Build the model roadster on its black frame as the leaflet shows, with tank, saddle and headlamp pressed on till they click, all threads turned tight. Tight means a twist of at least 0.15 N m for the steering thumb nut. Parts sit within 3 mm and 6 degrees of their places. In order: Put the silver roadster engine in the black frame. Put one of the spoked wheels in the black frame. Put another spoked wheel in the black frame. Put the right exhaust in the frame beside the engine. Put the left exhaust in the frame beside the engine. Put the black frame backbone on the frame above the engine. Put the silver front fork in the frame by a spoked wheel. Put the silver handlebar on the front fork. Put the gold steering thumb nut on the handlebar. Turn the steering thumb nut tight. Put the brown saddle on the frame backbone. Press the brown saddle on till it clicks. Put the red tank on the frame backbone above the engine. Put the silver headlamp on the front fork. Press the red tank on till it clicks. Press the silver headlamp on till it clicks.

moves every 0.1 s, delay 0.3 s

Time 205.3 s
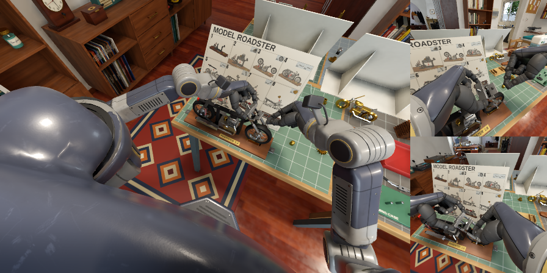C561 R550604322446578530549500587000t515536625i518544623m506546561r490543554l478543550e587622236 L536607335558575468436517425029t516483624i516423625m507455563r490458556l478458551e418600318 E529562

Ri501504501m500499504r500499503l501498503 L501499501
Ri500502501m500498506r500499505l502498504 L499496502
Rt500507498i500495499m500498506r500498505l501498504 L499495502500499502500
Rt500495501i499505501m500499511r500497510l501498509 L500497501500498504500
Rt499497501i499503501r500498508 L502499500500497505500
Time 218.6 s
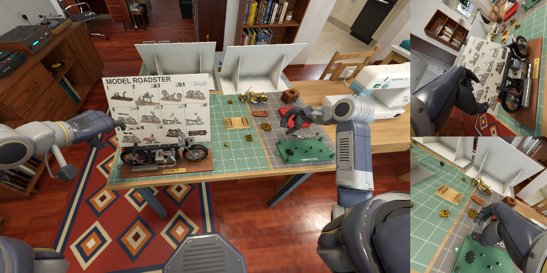C552 R588627360482598501492498600023t515528625i524566626m506565625r490540566l479539560e594617271 L426599327492592539435525428038t515489624i515417625m506456574r490460566l478461559e373580231 E495552

R549513515502500492500e510491498
R545518515502500493500e507494498
R539524513501500494500e504497498
R523526508e500503494
R508524504501501498500
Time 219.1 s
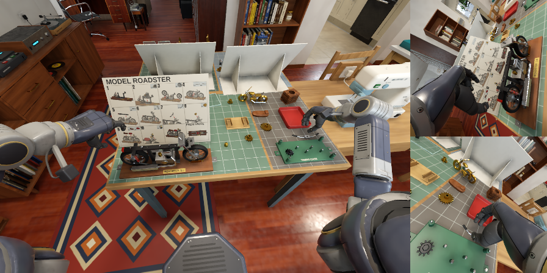C552 R615634368496600503492497600023t515528625i524566626m506565625r490540566l479539560e601610274 L426599327492592539435525428038t515489624i515417625m506456574r490460566l478461559e373580230 E495552

R500515502
R499506502500500499500
hold
hold
R499507503
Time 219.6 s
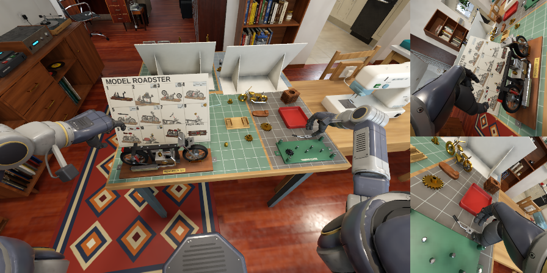C552 R621642369500600504493496600023t515528625i524566626m506565625r490540566l479539560e600610275 L426599327492592539435525428038t515489624i515417625m506456574r490460566l478461559e373580230 E495552

R498513504
R499515504
R500514504
R500512503
R500509503
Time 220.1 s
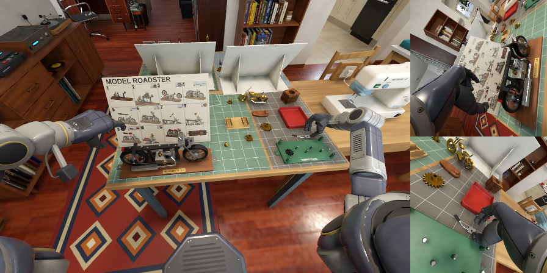C552 R621646370500600503493497600023t515528625i524566626m506565625r490540566l479539560e599611275 L426599327492592539435525428038t515489624i515417625m506456574r490460566l478461559e373580230 E495552

R500506503
hold
R500503504
R500502506
R500502507
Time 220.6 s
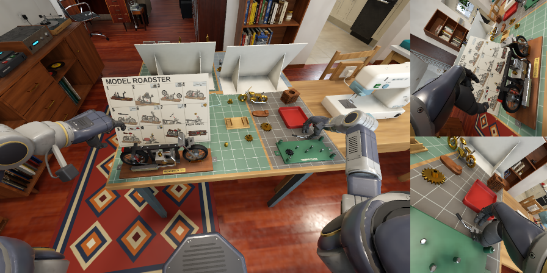C552 R621650371500600504492496600023t515528625i524566626m506565625r490540566l479539560e598612276 L426599327492592539435525428038t515489624i515417625m506456574r490460566l478461559e373580230 E495552

R500502507
hold
hold
R500503500
R500504499
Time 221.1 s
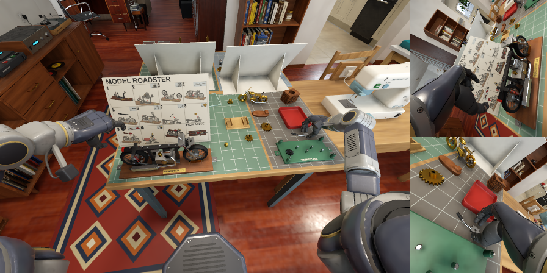C552 R621650373500600503493497600023t515528625i524566626m506565625r490540566l479539560e598611277 L426599327492592539435525428038t515489624i515417625m506456574r490460566l478461559e373580230 E495552

R501504500
hold
R500503502
R500503502
hold
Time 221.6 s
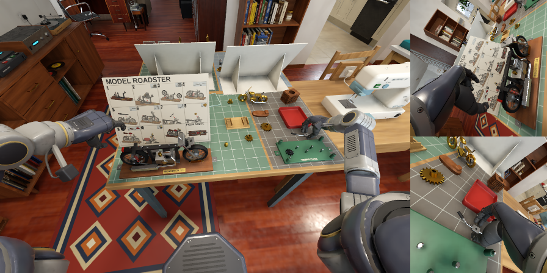C552 R621651372500600504493496600023t515528625i524566626m506565625r490540566l479539560e598611277 L426599327492592539435525428038t515489624i515417625m506456574r490460566l478461559e373580231 E495552

hold
Rt500506500i500494500m500495500
R501503502
R501503502500500501500t500507500i500494500m500494500
Rt500507500i500494500m500494500
Rt500502499i500499499m500494499
Rt501508497i499496498m500497498l500500499
Rt502515495i498494498m499495497r500500497l501500497
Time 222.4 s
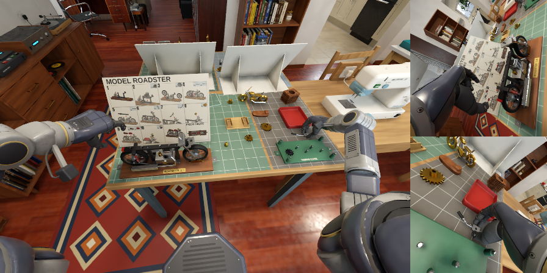C552 R621651372499600503493497600014t515532625i524560626m506560626r490540566l479539560e598611277 L426599327492592539435525428038t515489624i515417625m506456574r490460566l478461559e373580231 E495552

Rt502521493i498492497m499494496
Rm499493496r500500497
Ri499491497r500500497l501500497
Rm500492497
Rr500500497
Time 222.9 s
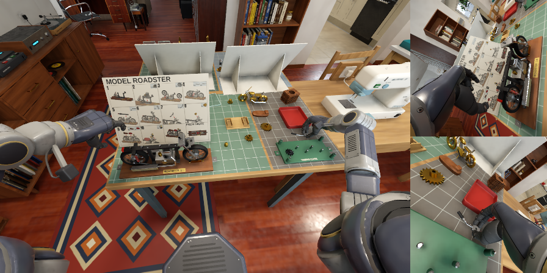C552 R621651372499600504493496600010t515534624i523559625m506559625r490540563l479539557e598611277 L426599327492592539435525428038t515489624i515417625m506456574r490460566l478461559e373580231 E495552

R501502502m500493497r500500497l500500498
R500500502t502517494i498492497l500500498
R500497502t501511497i499495499m500497499r499501498l500501498
R501496502
R501491502i500499500m500497499r499502500l500501500
R500488502t501506498i499498499m499496498
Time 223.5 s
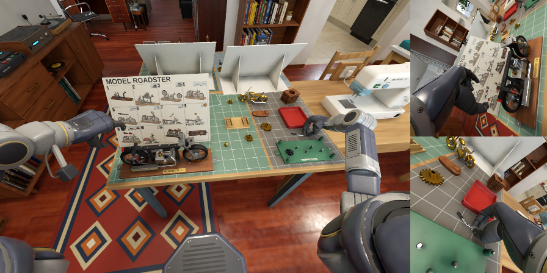C552 R621650372499600504493496600001t515540623i523554624m506557624r491540559l479539553e598611277 L426599327492592539435525428038t515489624i515417625m506456574r490460566l478461559e373580231 E495552

R500486502t501507498m499495498
R500483502t502508497i499497499r500501499l500501500
R500482502t502509496i500496498m500494497
R501481502t502511496l500501499e508495492
R501486501m500493497r500501499
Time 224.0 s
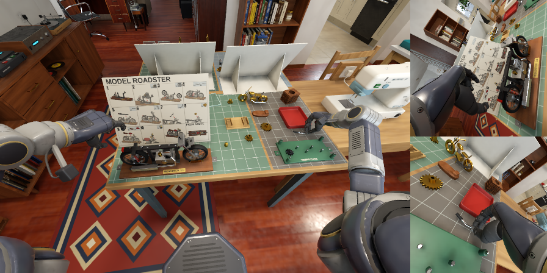C552 R621643372499600504493496600001t515540623i523554624m506558625r490542558l479541553e599609278 L426599327492592539435525428038t515489624i515417625m506456574r490460566l478461559e373580230 E495552

Rr500501498l500500499
R500501502i499498499
Rm499492496
hold
R495501501t502510496
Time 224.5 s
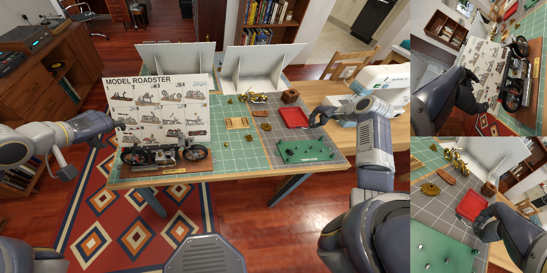C552 R621636372499600504493496600000t515542623i523552623m507559626r490543557l478542551e602607278 L426599327492592539435525428038t515489624i515417625m506456574r490460566l478461559e373580230 E495552

R487500499
R482500498
R480499498
R478499496
R477499495500500500500
